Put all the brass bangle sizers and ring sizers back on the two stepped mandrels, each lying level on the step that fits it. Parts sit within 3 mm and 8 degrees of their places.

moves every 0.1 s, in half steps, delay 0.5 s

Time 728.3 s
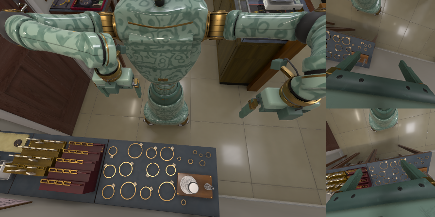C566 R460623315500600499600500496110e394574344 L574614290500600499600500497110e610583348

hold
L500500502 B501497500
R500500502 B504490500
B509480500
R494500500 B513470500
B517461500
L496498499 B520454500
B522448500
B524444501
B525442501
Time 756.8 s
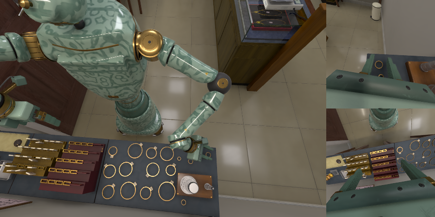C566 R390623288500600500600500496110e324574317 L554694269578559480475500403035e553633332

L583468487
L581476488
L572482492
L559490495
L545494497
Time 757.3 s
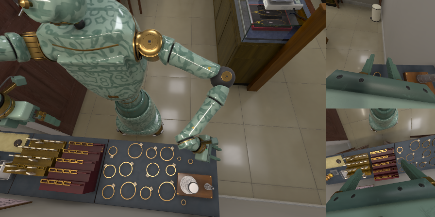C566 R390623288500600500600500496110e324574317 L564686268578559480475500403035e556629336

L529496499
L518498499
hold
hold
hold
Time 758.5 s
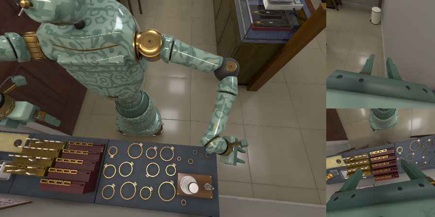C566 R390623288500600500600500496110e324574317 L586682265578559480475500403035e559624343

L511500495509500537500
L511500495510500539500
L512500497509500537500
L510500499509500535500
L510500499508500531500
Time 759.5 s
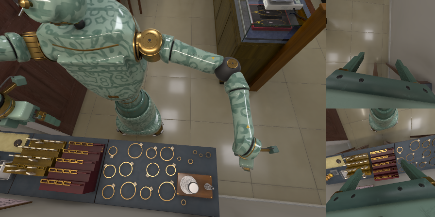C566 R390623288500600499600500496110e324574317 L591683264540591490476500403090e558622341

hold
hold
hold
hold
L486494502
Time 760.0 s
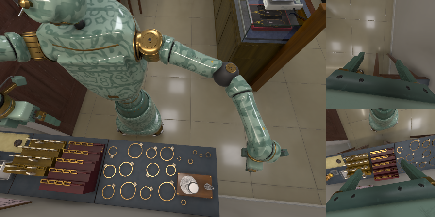C566 R390623288500600500600500496110e324574317 L592683264524597494475500403090e557623336

L468486502500502498500
L442478500498506492500
L419472498497510488500
L402470494497512486500e506486517
L397470493494514483500e503486505
L398470495493512481500
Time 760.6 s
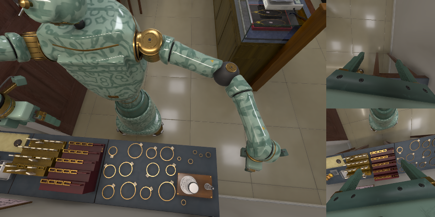C566 R390623288500600500600500496110e324574317 L591683264524597494475500403090e557623336

L397468499493510479500
L398468503492508477500
L398472505490506476500
L395482500490504476500
L393494494490502476500
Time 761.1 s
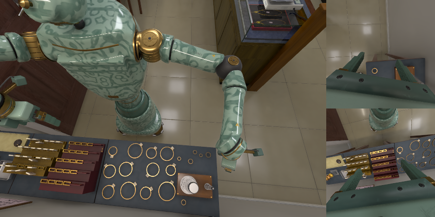C566 R390623288500600500600500496110e324574317 L567675262536592487465500406090e559619341

L397512485490500478500
L403526475493500479500
L407538466494498483500
L413544460495498487500
L416550455495498489500
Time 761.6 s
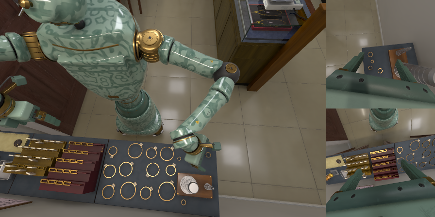C566 R390623288500600500600500496110e324574317 L539668262554581476460500408090e556620334

L422554452495498489500
L427556446495496489500
L435554440494494491500
L452550434494490493500
L472540431496488493500
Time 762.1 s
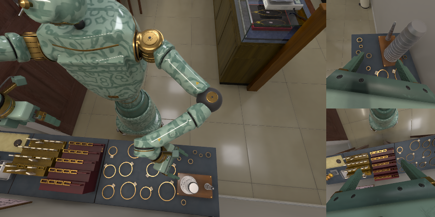C566 R390623288500600499600500496110e324574317 L514677253567569472461501408090e539626310

L499526438499486494500
L519514452498486499500
L523506469498492500500
L519504485498496500500
L511502495
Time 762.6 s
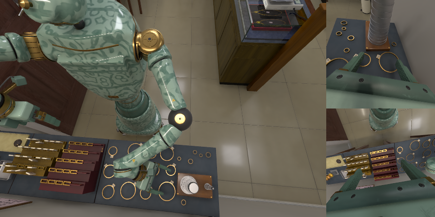C566 R390623288500600499600500496110e324574317 L498691237575561475468500405090e512637296

hold
L502500500
hold
hold
L499506502
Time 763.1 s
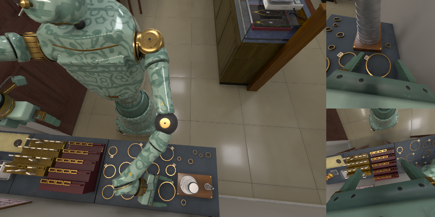C566 R390623288500600499600500497110e324574317 L501694228579559481477500403090e499640293

L499514504
L497518505
L499520502
L499518502
L499512502
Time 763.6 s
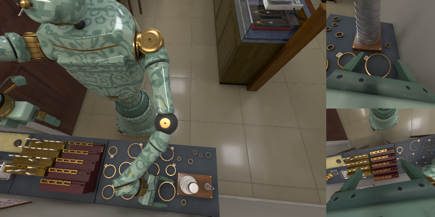C566 R390623288500600500600500496110e324574317 L501695227579559481477500403090e499640293

L500506500
hold
hold
hold
L500500502500500500494
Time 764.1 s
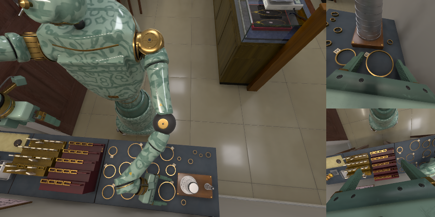C566 R390623288500600500600500496110e324574317 L501699228579559481477500403090e497642294

hold
L500498502500500500494
hold
L500498500500500500494
hold
hold
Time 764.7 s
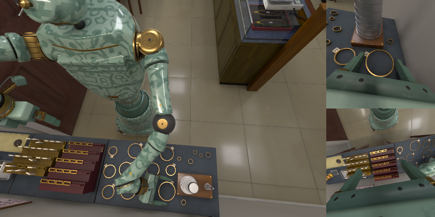C566 R390623288500600500600500496110e324574317 L501700228579559481477500403084e497643294

hold
L499486502500502500500
L497474505500504500500
L496468509500512500500
L496470516500522500500e553478505
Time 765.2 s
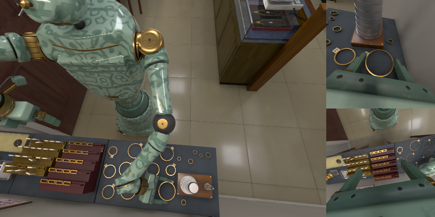C566 R390623288500600500600500496110e324574317 L501700228579559481477500403079e497643294

L493476520500530500500
L489482523500534500500
L490488525500536500500
L489490523500536500500
L487494524502536500500
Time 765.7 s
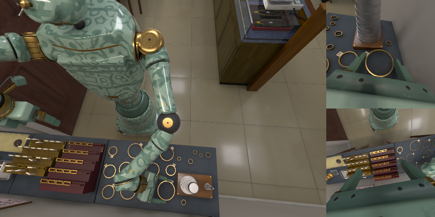C566 R390623288500600500600500497110e324574317 L500695229577559475470500405079e501641294

L487494524502536500500
L490494525500536500500
L490496525500536500500
L488496526500536500500
L488496526500536500500
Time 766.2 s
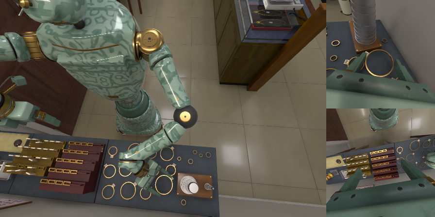C566 R390623288500600500600500496110e324574317 L497692234567559454443499418079e517637299

L488496526500536500500
L490496525500536502500
L490496525500536502500
L490498527500536500500e541478533
L491498529498536500500e537478534
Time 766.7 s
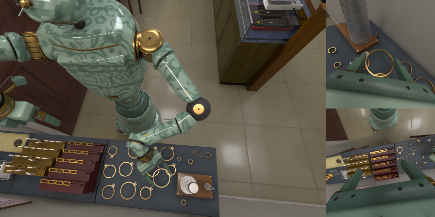C566 R390623288500600500600500497110e324574317 L493691242545559433417500444079e530634305

L491498529498536500500
L491498531500538500500
L493498531500538502500
L494498533500536502500
L494498534500536500500
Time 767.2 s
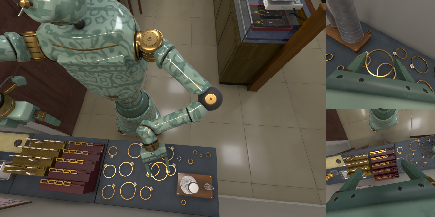C566 R390623288500600500600500496110e324574317 L491690248523559423404500472079e541630314

L495500536500536500500
L497500538500536500500
L498500540500538502500
L500500539500538502500
L500502539500536502500
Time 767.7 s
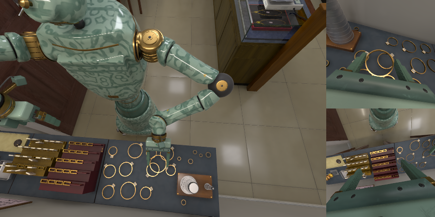C566 R390623288500600500600500496110e324574317 L489690257493559420400500509079e551625325

L500504541500536500500
L502506539498534500500
L503508534499528502500
L503512528500522502500
L502514522500518500500
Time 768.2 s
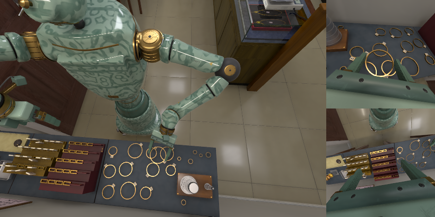C566 R390623288500600500600500496110e324574317 L488690267466559427409500542079e558622340

L500516515500512500500
L500516506
L500510502
hold
hold
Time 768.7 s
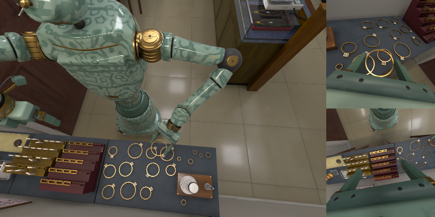C566 R390623288500600500600500496110e324574317 L488693276448559438423500564079e561620350

hold
L498500500
hold
hold
hold
L500504498
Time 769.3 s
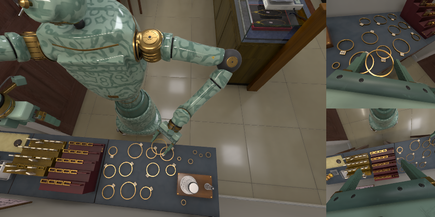C566 R390623288500600500600500496110e324574317 L488696277446559440426500567079e561621350

L501508496
L501512496
L499514496
L498512500
L500508500
hold
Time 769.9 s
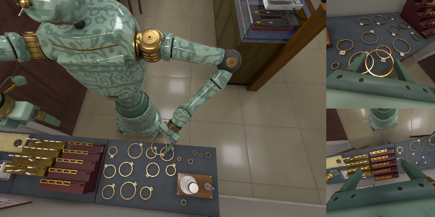C566 R390623288500600499600500497110e324574317 L488696277446559440426500567079e561621350

L500502500
hold
L500500502
hold
hold
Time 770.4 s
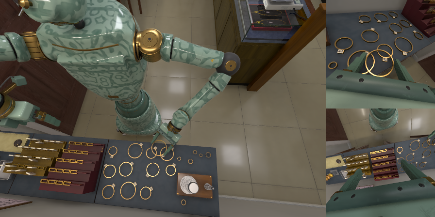C566 R390623288500600500600500497110e324574317 L488699276446559440426500567079e560623348

hold
hold
L500500500502500500510
L500500500502500500508
hold
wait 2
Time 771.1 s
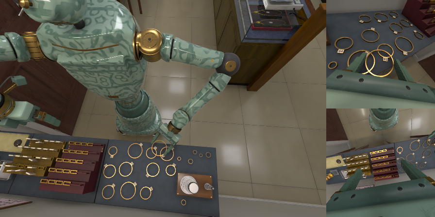C566 R390623288500600500600500496110e324574317 L488700276446558440426500567079e560623348

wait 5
L499490502
L499480502499498504500
L501468506501494510500
L501464510502488518500
L499466511503484526500
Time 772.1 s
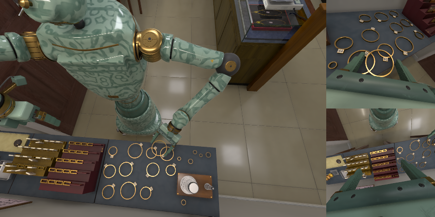C566 R390623288500600500600500497110e324574317 L488700276446559440426500567087e560623348

L499476513503482528500
L500482515504482530500
L500482515504482530494
L498486515504482530500
L497488513502480531494
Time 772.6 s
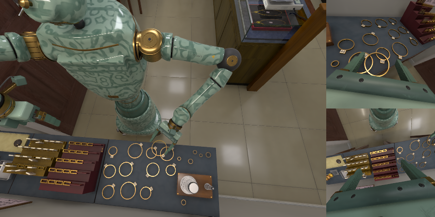C566 R390623288500600500600500497110e324574317 L488693277444554437422492562087e561622352

L497492513502480532500
L498494515504482532494
L500494515504482530500
L500496515504482530494
L500498515504482530500
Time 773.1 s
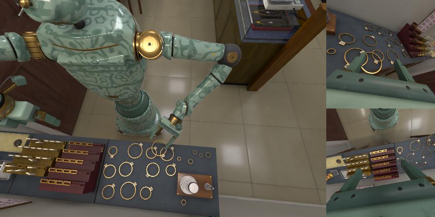C566 R390623288500600500600500496110e324574317 L488689281442540429418468548074e562621357

L501498512504480530494
L501500512504480530500
L499502513503482528494
L501504512503482528500
L501504512504482530494
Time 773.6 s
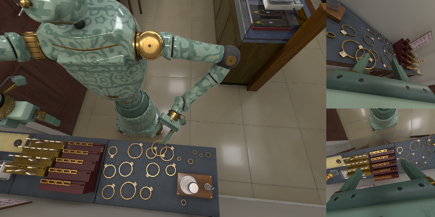C566 R390623288500600500600500496110e324574317 L488687285446525420424444534063e562623357

L503506512502482531500
L502508510501480529494
L502510510503480528500
L502512508504482530494
L502512508504482530500
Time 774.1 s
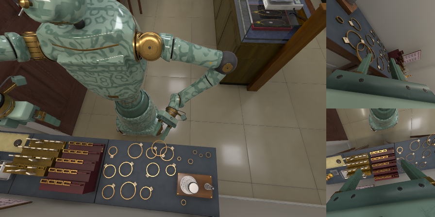C566 R390623288500600500600500496110e324574317 L488688288455514412438424520044e561628355

L502514508504482530500
L504518507503482528500
L503520505504480530500
L503520503504480530500
L504522501503482528497
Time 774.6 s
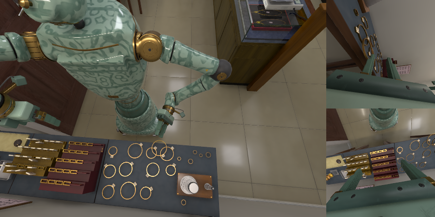C566 R390623288500600500600500496110e324574317 L489690291466505406457410510033e558637352

L503526497503484526500
L502526493502486522500
L502520491502490514500
L500512494
L499506496500498502500
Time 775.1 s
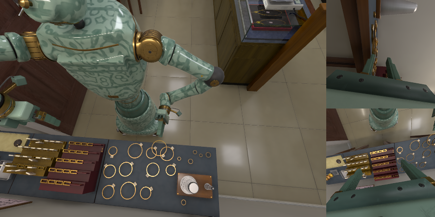C566 R390623288500600500600500496110e324574317 L489696292484501401486401502033e554648351

hold
hold
hold
hold
L500498498
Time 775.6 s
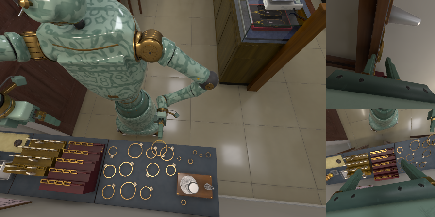C566 R390623288500600500600500496110e324574317 L490701290492500400500400500030e550655352

L499498496
L500498494
L500500492
L499500490
L499498490
L499498490
L500498492
L499500494
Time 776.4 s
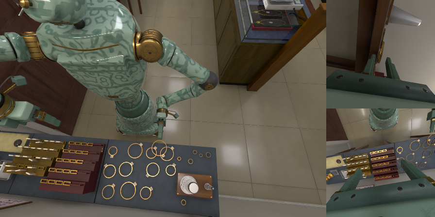C566 R390623288500600500600500496110e324574317 L490701289493500400500400500030e550656351

hold
hold
L500498500500500500491
hold
hold
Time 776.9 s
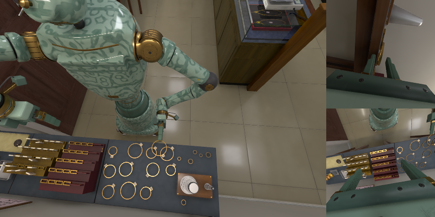C566 R390623288500600500600500496110e324574317 L490701287493500400500400500030e550656350

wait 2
L500500500500500500491
hold
L500500500500500500495
hold
L499498502500500500497
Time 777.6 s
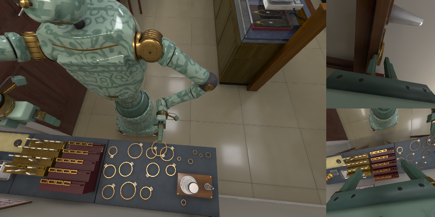C566 R390623288500600500600500496110e324574317 L490701286493500400500400500021e549656350

hold
hold
L500500500
hold
hold
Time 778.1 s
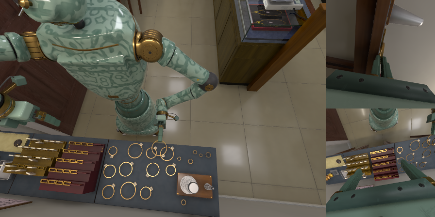C566 R390623288500600500600500496110e324574317 L490701286493500400500400500005e549656350

hold
L500496500
L500492500
L500486500
L500482502
L500482502
L500484500
L500488500
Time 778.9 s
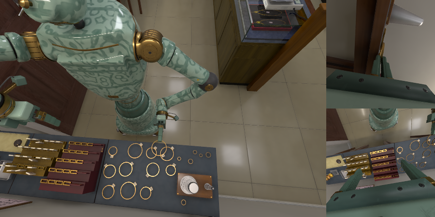C566 R390623288500600500600500496110e324574317 L490701286493500400500400500005e549656350

L500492500
hold
hold
hold
hold
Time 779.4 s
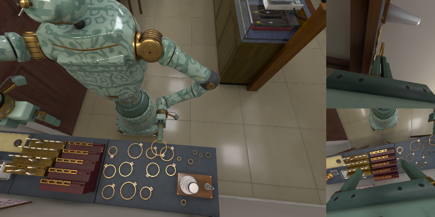C566 R390623288500600500600500496110e324574317 L490697286493500400500400500005e551653350

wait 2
B500503500
B499506499
B498510498
B498513498
B498516497
B497518497
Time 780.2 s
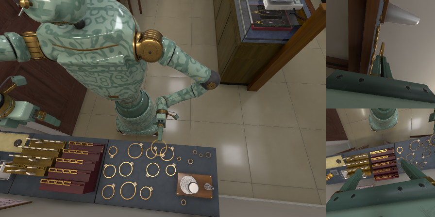C566 R390623288500600500600500497110e324574317 L490696286493500400500400500005e551653350

B497521496
B497525496
B496528495
B495530495
B495533495
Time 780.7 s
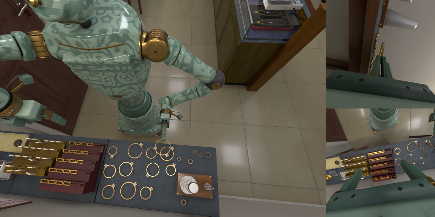C566 R396623289500600500600500496110e329574318 L496696286492500400500400500005e557653350

B495536494
B495538493
B494540493
B494542493
B494545493
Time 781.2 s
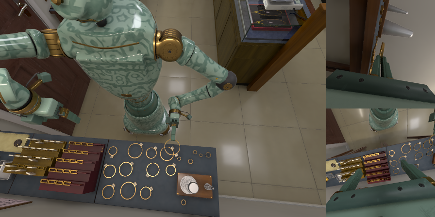C566 R409623291500600500600500494110e342574321 L508696287490500400500400500005e570653349

B493547492
B493548492
B493550491
B493552491
B493553491
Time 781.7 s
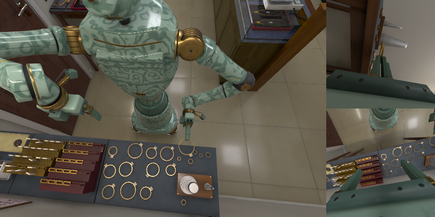C566 R428623294500600499600500491110e361574325 L527696287488500401500400500005e590653348

B492553491
B492554491
B492555491
B492556491
B492557490
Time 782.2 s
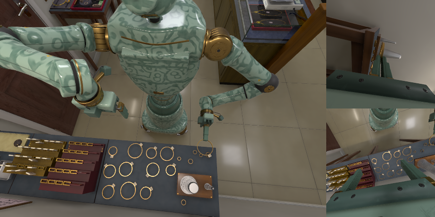C566 R452623296500600500599500488110e386574330 L551696286485500401500400500005e615653345

B493557490
B492557491
B492556491
B492555491
B493554490
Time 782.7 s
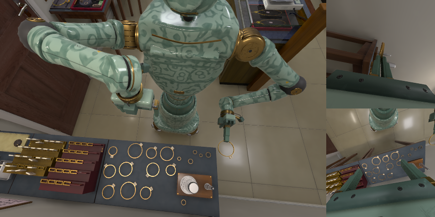C566 R479623298500600500599500485110e414574334 L578696284481500402500400500005e643653342

B493554491
B492554491
B492553491
B493551491
B493549492
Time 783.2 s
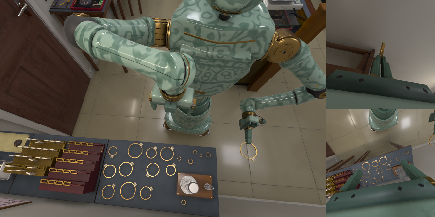C566 R507623299500600500598500481110e443574337 L605696282478500402500400500005e673653336

B493548492
B493546492
B494544493
B494542493
B494540493
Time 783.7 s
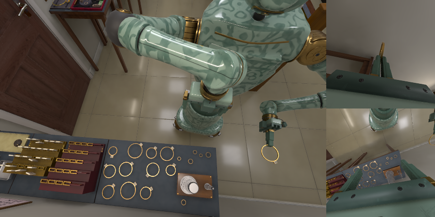C566 R532623299500600500598500478110e470574339 L630696278474500403500400500005e699653331

B495538493
B495535494
B495532495
B496530495
B496527495
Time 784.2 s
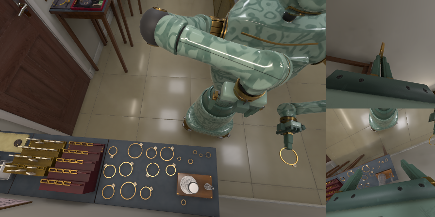C566 R552623298500600500597500476110e493574340 L649696275472500404500400500005e723653325

B496524496
B497521497
B498518497
B498515497
B498512498
